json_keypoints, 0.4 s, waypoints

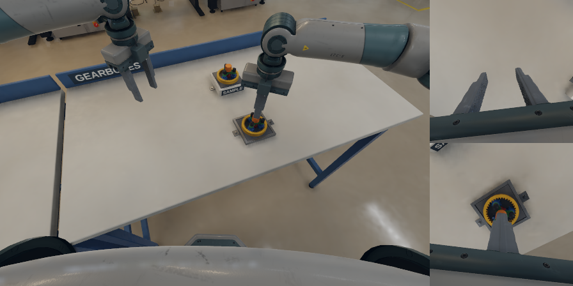R 554 -129 77, 0 -1 -100, -31 -95 1, 0. L 591 235 136, 0 0 -100, 88 -47 0, 60. Base. Camera 122 3 566, 54 1 -84, 2 -100 0
{"right": {"points": [554.1, -128.7, 196.8, 556.7, -119.8, 76.7, 550.6, -138.8, 76.9]}, "left": {"points": [590.3, 234.6, 256.3, 626.2, 215.7, 136.5, 555.6, 253.5, 136.2]}, "base": [0.0, 0.0, 0.000]}

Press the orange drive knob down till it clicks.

{"right": {"points": [553.7, -130.6, 260.3, 556.6, -121.3, 140.2, 550.3, -140.7, 140.3]}, "left": {"points": [591.6, 234.4, 256.6, 627.4, 215.4, 136.8, 556.7, 253.2, 136.5]}, "base": [0.4, 0.1, 0.000]}
